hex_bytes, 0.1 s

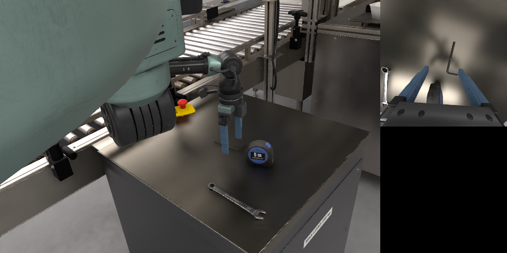R 68 545 800, 0 100 0, 53 0 85, 76. Camera 1420, -5 51 86, 99 10 0

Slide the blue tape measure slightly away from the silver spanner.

72E7BA80B7FD8017950BC
